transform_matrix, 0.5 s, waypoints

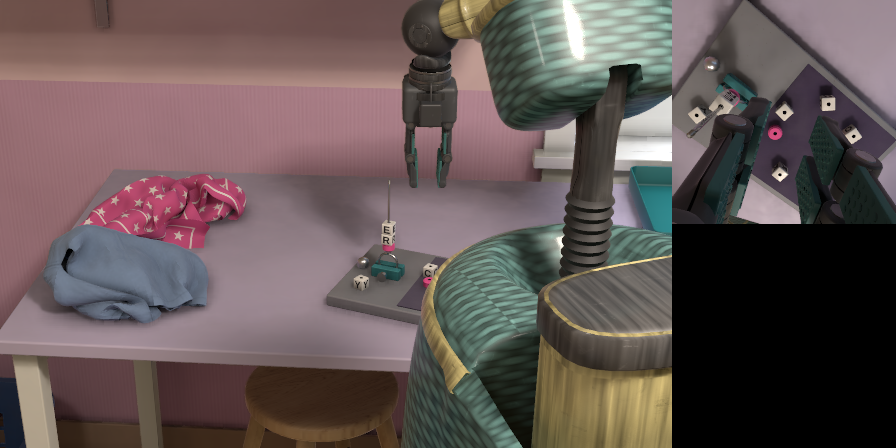R 727 -119 200, 4 -2 -100, -33 -95 1, 30. Camera -774 502 870, 86 -27 -43, -30 -95 -1
matrix: 0.944 -0.326 0.041 0.727 -0.326 -0.945 -0.020 -0.119 0.045 0.006 -0.999 0.200; gripper: 0.030

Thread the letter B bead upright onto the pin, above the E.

matrix: 0.999 0.036 0.003 0.718 0.036 -0.999 -0.001 -0.181 0.003 0.001 -1.000 0.080
